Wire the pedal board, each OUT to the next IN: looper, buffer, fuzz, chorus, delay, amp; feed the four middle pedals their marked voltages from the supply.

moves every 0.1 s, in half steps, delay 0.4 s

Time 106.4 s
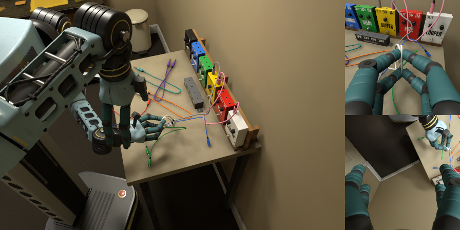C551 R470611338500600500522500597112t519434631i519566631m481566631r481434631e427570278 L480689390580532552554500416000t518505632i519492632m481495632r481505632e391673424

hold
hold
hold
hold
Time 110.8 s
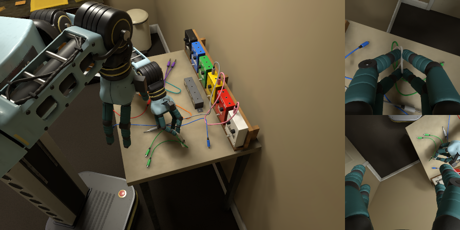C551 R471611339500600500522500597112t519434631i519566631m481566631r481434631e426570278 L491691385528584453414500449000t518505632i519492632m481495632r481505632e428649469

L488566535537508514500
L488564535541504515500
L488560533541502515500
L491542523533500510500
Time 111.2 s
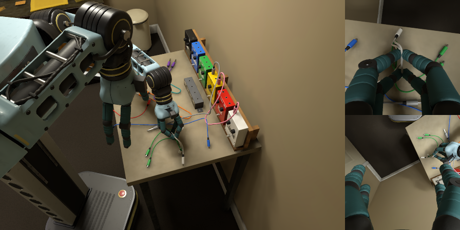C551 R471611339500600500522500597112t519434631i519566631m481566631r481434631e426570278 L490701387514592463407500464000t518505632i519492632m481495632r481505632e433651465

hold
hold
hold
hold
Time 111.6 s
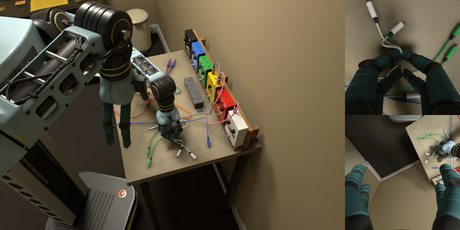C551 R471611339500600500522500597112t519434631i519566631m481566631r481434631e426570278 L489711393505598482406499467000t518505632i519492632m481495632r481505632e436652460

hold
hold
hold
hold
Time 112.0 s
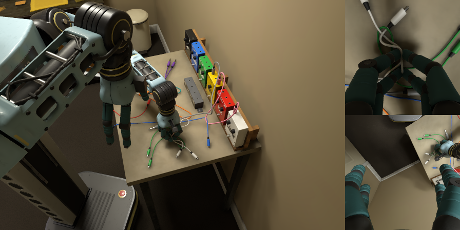C551 R470611339500600500522500597112t519434631i519566631m481566631r481434631e426570278 L488713395504599488406500466000t518505632i519492632m481495632r481505632e437653459

Lt500477486i500533478r500469478
Lt500485491i500524486m500522486r500478486
Lt500502497i500505496m500502496r500498496
Lt500513499i500490499m500488499r500513499
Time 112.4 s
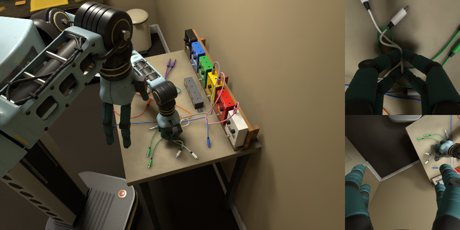C551 R471611339500600500522500597112t519434631i519566631m481566631r481434631e426570278 L488713395504599488406500466000t518505632i519492632m481495632r481505632e437653459

Lt500515500i500487500m500485500r500515500
Lt500514500i500485500m500485500r500515500
Lt500506500i500493500m500492500r500507500
Lt500501500i500498500m500498500r500502500
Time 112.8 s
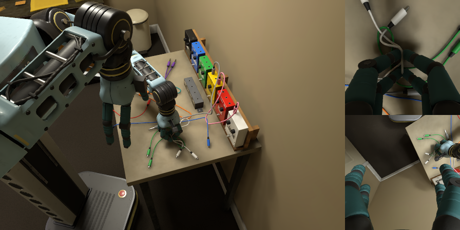C551 R471611339500600500522500597112t519434631i519566631m481566631r481434631e426570278 L488713395504599488406500466001t519509631i519492631m481492630r481508630e437653459

L498496500t500498500
L498484500
L496466502
L487436505m500501500
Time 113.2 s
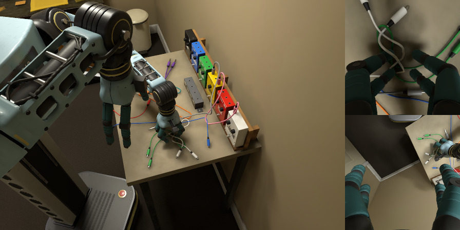C551 R471611339500600500522500597112t519434631i519566631m481566631r481434631e426570278 L488713395504599488406500466026t518521631i519480631m481479631r481520631e437653459

L481414510
L481426508
L487454505
hold
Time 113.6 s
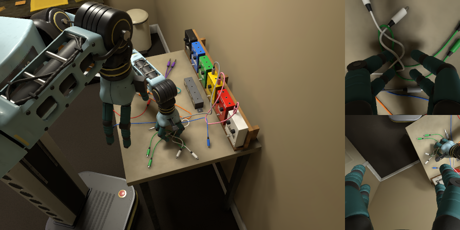C551 R471611339500600500522500597112t519434631i519566631m481566631r481434631e426570278 L488709395504599488406500466023t518520631i519480631m481480631r481520631e437652460

hold
L498496500
hold
L498498500500498500500
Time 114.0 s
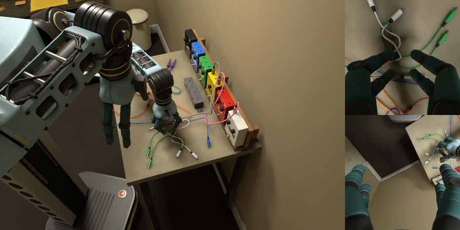C551 R470611339500600500522500597112t519434631i519566631m481566631r481434631e426570278 L486700396505599488406500466023t518520631i519480631m481481631r481520631e437649463

L498498502500484500500
L500500504500468500500
L501500506500456500500
L501500506500450500500
L501500508500448502500e496506498
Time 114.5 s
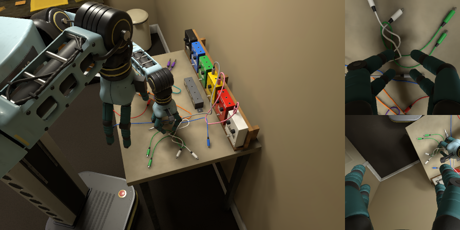C551 R471611339500600500522500597112t519434631i519566631m481566631r481434631e426570278 L486700396504599488406500466023t518520631i519480631m481481631r481520631e437649463

L499500508502446500500
L499500510502446500500
L499500510502446500500
L499500510500448500500
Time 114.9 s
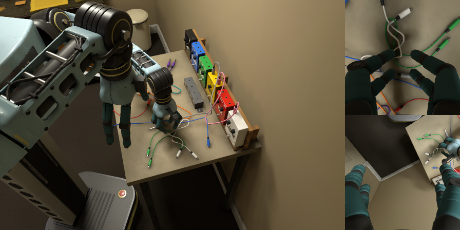C551 R471611339500600500522500597112t519434631i519566631m481566631r481434631e426570278 L486700397507599490416500445023t518520631i519480631m481481631r481520631e436650463

L499500510500448500500
L499500512500448502500
L497502512502446502500
L497502512502446502500
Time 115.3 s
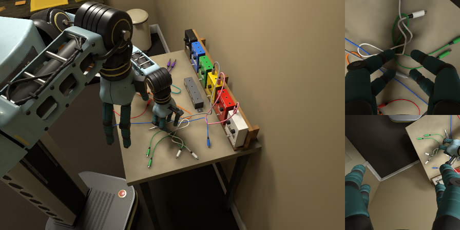C551 R471611339500600500522500597112t519434631i519566631m481566631r481434631e426570278 L487700399509599493436500423023t518520631i519480631m481481631r481520631e434652463

L496502514502446500500
L494502515500446500500
L492502517500448500500
L488504519500448502500
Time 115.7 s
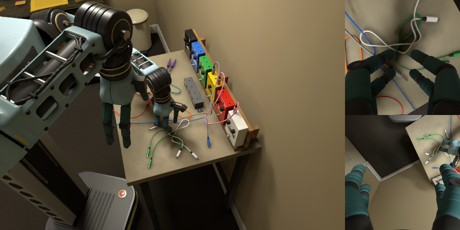C551 R471611339500600500522500597112t519434631i519566631m481566631r481434631e426570278 L487700401509599495461499408023t518520631i519480631m481481631r481520631e433654462

L485508525502448504500e483506504
L476518536501448506500
L469528547501450508500
L469532547499450508500
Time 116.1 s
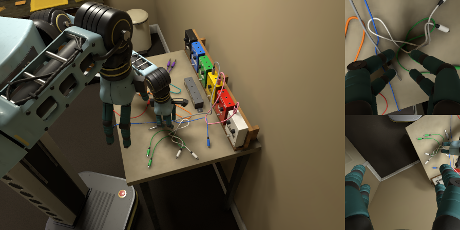C551 R471611339500600500522500597112t519434631i519566631m481566631r481434631e426570278 L486701403510599498489499401023t518520631i519480631m481481631r481520631e430656461

L473528539499452508500
L483518524499464506500
hold
hold
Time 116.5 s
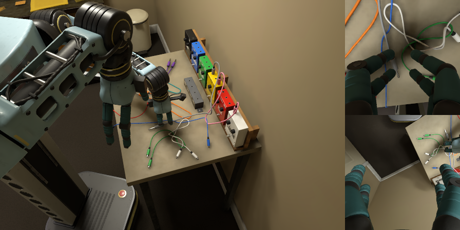C551 R471611339500600500522500597112t519434631i519566631m481566631r481434631e426570278 L483704409506600501518500402023t518520631i519480631m481481631r481520631e425656464

L496500500
hold
hold
L496518500500498498500
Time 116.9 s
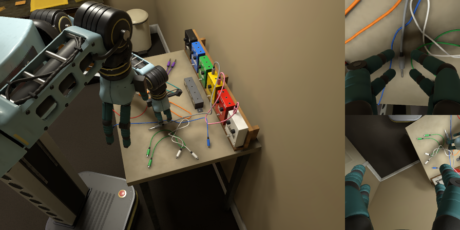C551 R471611339500600500522500597112t519434631i519566631m481566631r481434631e426570278 L480707413503600501536500407023t518520631i519480631m481481631r481520631e422657464

L496538502500496496500
L496552502
L498554502500496498500
L498546502
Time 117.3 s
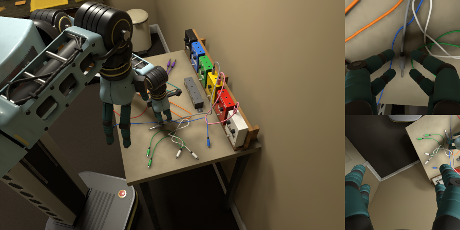C551 R470611339500600500522500597112t519434631i519566631m481566631r481434631e426570278 L480708413503600501536500407023t518520631i519480631m481481631r481520631e422657464

L498534500
L498520498500500498500
hold
hold
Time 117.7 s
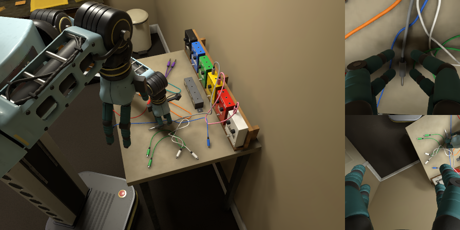C551 R471611339500600500522500597112t519434631i519566631m481566631r481434631e426570278 L480716414504600502538500408023t518520631i519480631m481481631r481520631e420658463

Lt500495500i500505500m500504500r500496500
hold
Li500505500m500504500r500496500
Lt500495500i500506500m500504500r500496500
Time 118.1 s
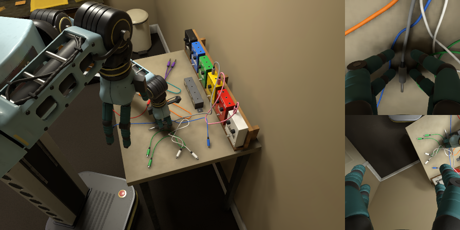C551 R470611339500600500522500597112t519434631i519566631m481566631r481434631e426570278 L480718414505600502538500408023t518520631i519480631m481481631r481520631e419659463

Lm500504500r500496500
Lt500495500i500506499m500504500r500496500
Lt500495500i500501499m500504500r500496500
Lt500495500m500499500r500501500
